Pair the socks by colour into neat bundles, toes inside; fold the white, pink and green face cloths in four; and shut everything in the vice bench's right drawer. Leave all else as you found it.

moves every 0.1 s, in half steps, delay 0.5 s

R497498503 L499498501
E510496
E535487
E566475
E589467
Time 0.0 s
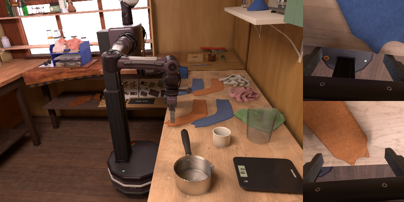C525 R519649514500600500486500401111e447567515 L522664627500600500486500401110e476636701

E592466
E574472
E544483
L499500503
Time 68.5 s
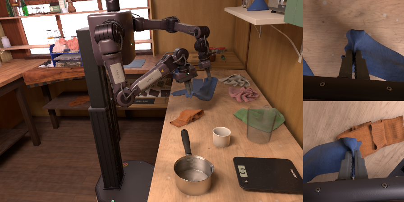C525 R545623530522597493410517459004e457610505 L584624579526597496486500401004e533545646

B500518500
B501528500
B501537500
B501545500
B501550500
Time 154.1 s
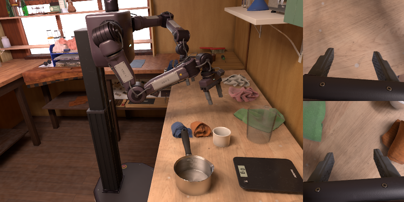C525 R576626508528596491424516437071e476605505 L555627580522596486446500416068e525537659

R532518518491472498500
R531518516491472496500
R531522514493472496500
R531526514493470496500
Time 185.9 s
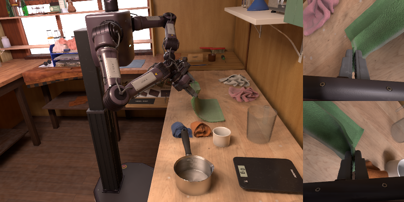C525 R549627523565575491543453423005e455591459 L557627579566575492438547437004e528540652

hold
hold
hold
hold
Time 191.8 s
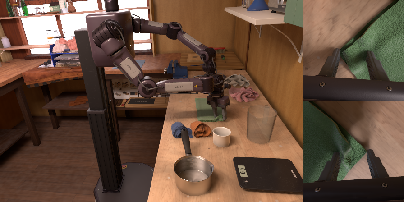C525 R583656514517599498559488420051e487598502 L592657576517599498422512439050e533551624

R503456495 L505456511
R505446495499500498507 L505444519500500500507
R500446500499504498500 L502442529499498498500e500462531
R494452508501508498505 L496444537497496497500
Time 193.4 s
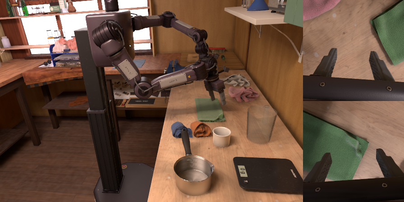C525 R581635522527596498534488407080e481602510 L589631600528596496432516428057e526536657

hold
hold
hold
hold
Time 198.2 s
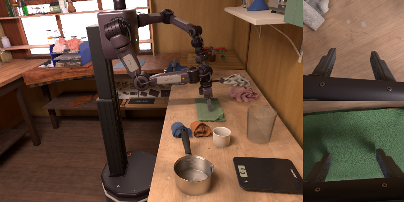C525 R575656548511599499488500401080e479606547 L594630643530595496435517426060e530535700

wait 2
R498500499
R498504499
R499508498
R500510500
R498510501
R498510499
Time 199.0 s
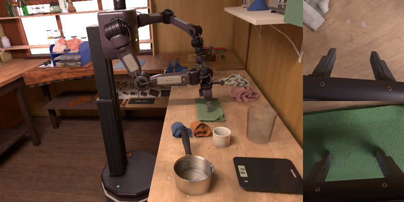C525 R575657547510599499487500401080e479606547 L594630643530595496435517426060e530535700

hold
hold
R498510501500500500492
hold
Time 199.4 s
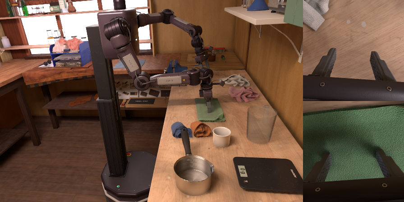C525 R575658547510599499487500401080e479605546 L594630643530595496435517426060e530535700

hold
R498508499
hold
hold
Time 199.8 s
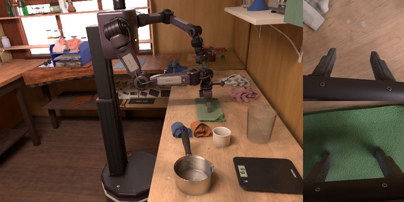C525 R575658547510599498486500401080e480605546 L594630643530595496435517426060e530535700

hold
hold
R498508501500500500491
hold
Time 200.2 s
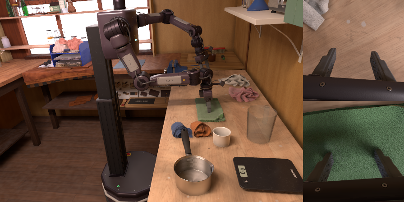C525 R575658547511599499487500401072e480605546 L594630643530595496435517426060e530535700

hold
hold
R496508499502500499492
hold
hold
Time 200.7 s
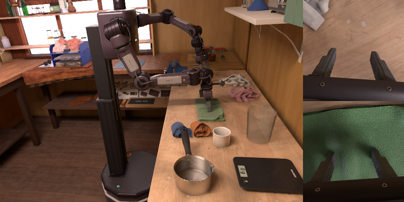C525 R575658547511599498487500401064e480605546 L594630643530595496435517426060e530535700

hold
R496510499501500502490
R496510499501500502490
hold
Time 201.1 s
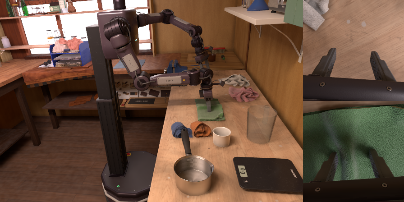C525 R575658547511599499487500401057e479605546 L594630643530595496435517426060e530535700

hold
R496508499500500500493
hold
hold
hold
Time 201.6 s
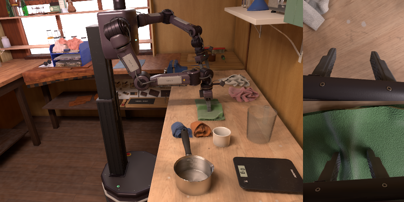C525 R575658547511599499486500401047e480605546 L594630643530595496435517426060e530535700

R496508499501500502490
R496508499501500502490
hold
hold
R496508501500500500492
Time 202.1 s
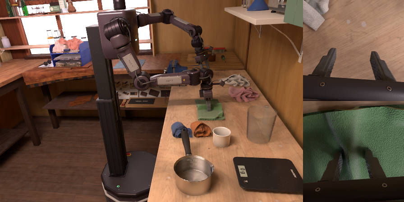C525 R575658547511599499486500401041e480605546 L594630643530595496435517426060e530535700

hold
R496510499
hold
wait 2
R496510501502500499490
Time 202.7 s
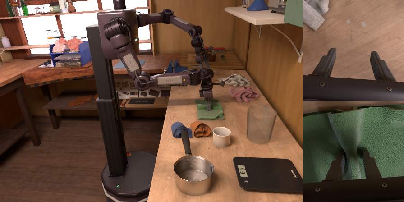C525 R575658547510599498486500401032e480605546 L594630643530595496435517426060e530535700

hold
hold
hold
R496510499501500502491
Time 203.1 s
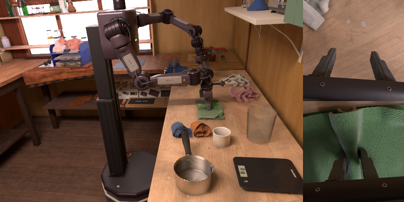C525 R575658547510599498486500401025e480605546 L594630643530595496435517426060e530535700

hold
hold
R496510501500498500500
R496510501500498500492
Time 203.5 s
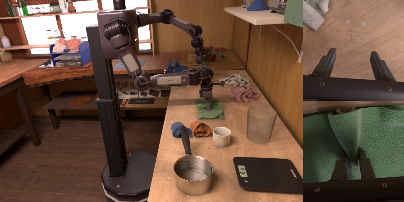C525 R575658547511599499486500401019e480605546 L594630643530595496435517426060e530535700

R494508500
R494508500501500502493
R496510499501500502493
R496510499500500500494
hold
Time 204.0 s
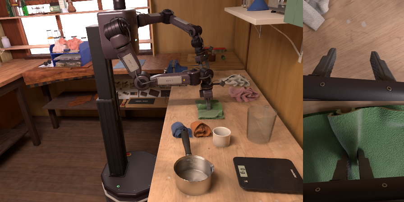C525 R575658547511599499487500401016e480605546 L594630643530595496435517426060e530535700

R496508499
hold
hold
hold
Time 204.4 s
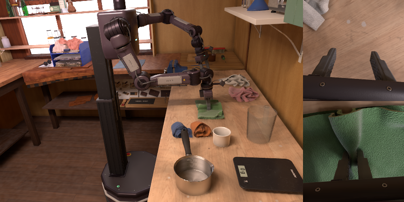C525 R575658547511599498487500401013e480605546 L594630643530595496435517426060e530535700

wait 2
R498500499
hold
R498502499e515494494
Re520492488
hold
R496500499
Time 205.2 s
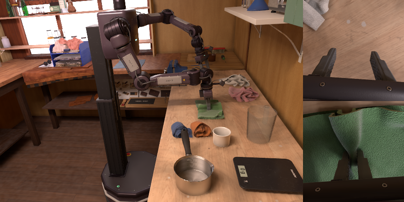C525 R575658547511599498487500401013e480605546 L594630643530595496435517426060e530535700

R494492500
R494474502501502498500
R494458502500506494500
R496448501500508492500
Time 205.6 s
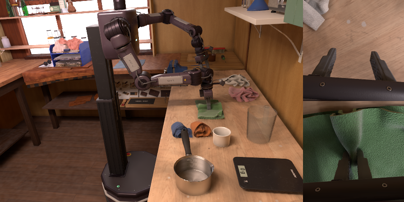C525 R576658547511599498487500401012e481605545 L594630643530595496435517426060e530535700

R496446499502510491500
R496446499503512489500
R498448499502516485500
R499452496501520483500
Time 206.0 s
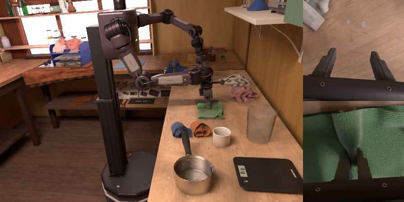C525 R575654548512599499486501401012e480606547 L594630643530595496435517426060e530535700

R497458497504520484500
R496464495504522486500
R497468497504524486500
R496472495507524490500
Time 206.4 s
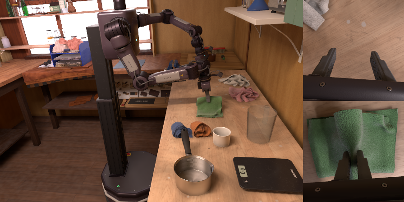C525 R575644548519598499479503402012e478606550 L594630643530595496435517426060e530535700

R496476493510524491500
R494476493510524493500
R493478491510524493500
R491482490512522490500
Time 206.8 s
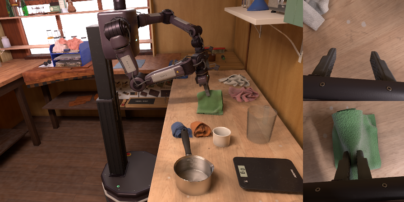C525 R575634547530595497465508407012e473608549 L594630643530595496435517426060e530535700

R490484488511522489500
R490482488511522489500
R489484489512522490500
R489486489511522489500
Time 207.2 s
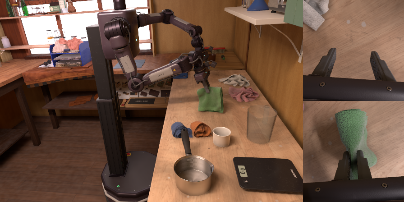C525 R574628546536593497448518416012e470609550 L594630643530595496435517426060e530535700

R489488489511522489500
R488488487511522489500
R488490487509522487500
R486492485509524487500
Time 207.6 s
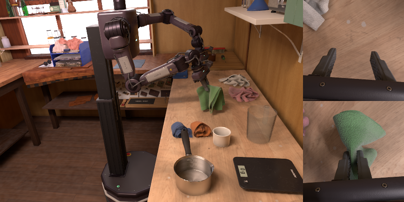C525 R572624544543590498437529428012e466610552 L594630643530595496435517426060e530535700

R486494487509524489500
R486496487507524490500
R486498487506524490500
R484498488506522492500
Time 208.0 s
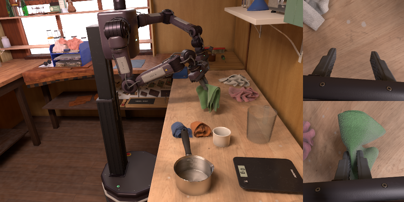C525 R571622541549587498430539440012e461611552 L594630643530595496435517426060e530535700

R484498488509522493500
R482500488509520493500
R483500490509520493500
R481500491511518495500e485496490
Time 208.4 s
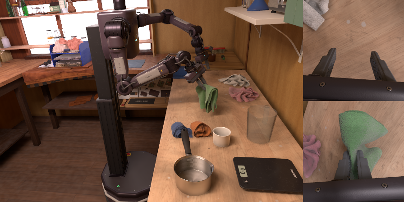C525 R568621538556582493424549458012e452611543 L594630643530595496435517426060e530535700

R480500489511516495500e485498504
R480500489513516494500e482500517
R481502491513514496500
R479502491512512497500
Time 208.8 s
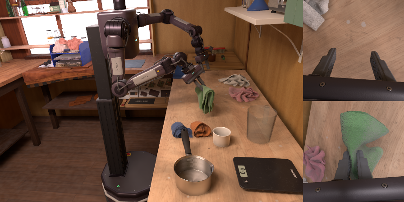C525 R564621536559580488421555473012e447610537 L594630643530595496435517426060e530535700

R479502491511514495500
R479502491513514494500
R479502491513512494500
R479504491513510496500
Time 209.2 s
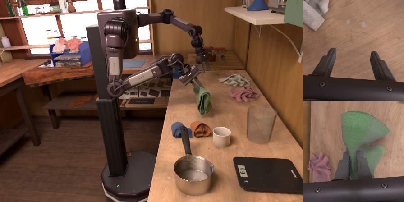C525 R561621534560579488420559486012e443610539 L594630643530595496435517426060e530535700

R481506491512510497500
R484504494510508497500
R488502495506504498500
hold
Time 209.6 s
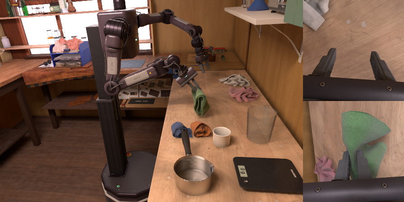C525 R557622532562578489421562499011e438610546 L594630643530595496435517426060e530535700

R497500497
hold
hold
hold
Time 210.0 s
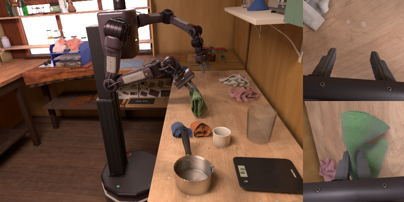C525 R553623531563577492423563510011e436609559 L594630643530595496435517426060e530535700

hold
hold
hold
hold
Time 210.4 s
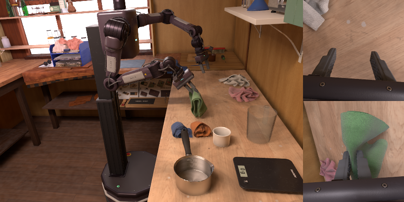C525 R553624530563577492423563511011e436609561 L594630643530595496435517426060e530535700

hold
hold
hold
hold
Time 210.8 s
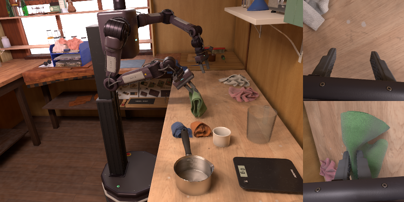C525 R553624530563577492423563511011e436609561 L594630643530595496435517426060e530535700

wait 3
R500498500502502501500
R502498501502502506500
R505498503502500514500
R509498502503500520500
R511496503504500522500
